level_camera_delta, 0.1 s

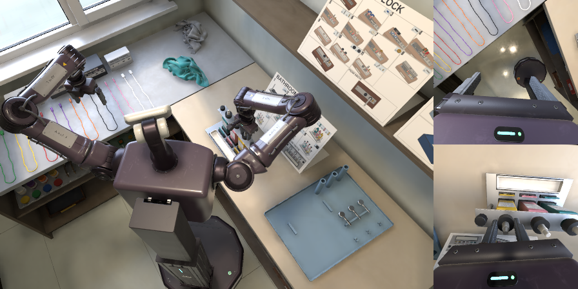R 60 1251 803, 1 100 0, -64 0 76, 35. L -603 1010 847, 0 100 0, 99 0 -13, 110. Base. Camera 2190, -5 86 52, 100 6 0

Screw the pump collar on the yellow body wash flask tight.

R498500500500553501491 L499500500 B500500500
